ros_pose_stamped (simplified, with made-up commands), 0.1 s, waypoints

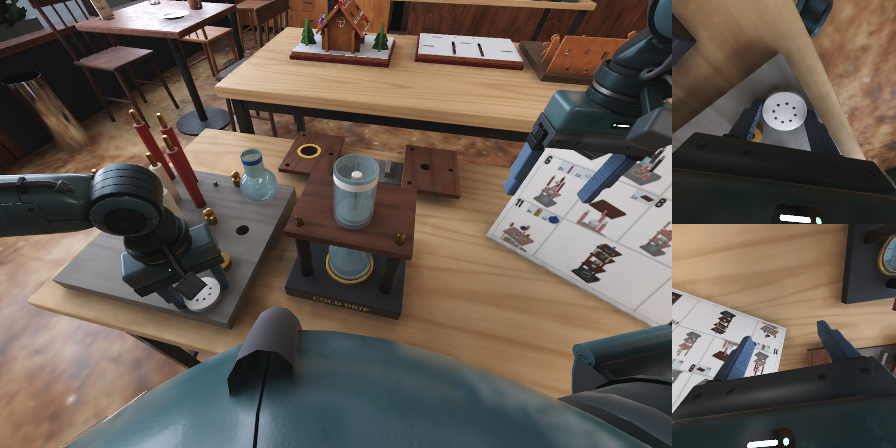R 327 -359 921, -1 1 -100, 34 94 1, 88. L 354 163 762, 1 0 -100, -33 94 0, 60. Base. Head -11 49. Camera 106 -15 1173, 64 -12 -76, -19 -98 0
right_pose: {position: {x: 0.3271, y: -0.3586, z: 0.9211}, orientation: {x: -0.171, y: -0.985, z: -0.005, w: 0.004}}
right_gripper: {position: 0.0884}
left_pose: {position: {x: 0.3538, y: 0.1632, z: 0.7621}, orientation: {x: -0.166, y: 0.986, z: 0.001, w: 0.003}}
left_gripper: {position: 0.0596}
base: {forward: 0.0000, left: 0.0000, turn_left: 0.000}
head: {pan: -0.190, tilt: 0.858}

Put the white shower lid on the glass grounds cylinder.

right_pose: {position: {x: 0.3272, y: -0.3586, z: 0.9209}, orientation: {x: -0.174, y: -0.985, z: -0.004, w: 0.002}}
left_pose: {position: {x: 0.3542, y: 0.1633, z: 0.7615}, orientation: {x: -0.170, y: 0.985, z: 0.001, w: 0.004}}
left_gripper: {position: 0.0533}
base: {forward: 0.0004, left: -0.0001, turn_left: 0.001}
head: {pan: -0.187, tilt: 0.855}
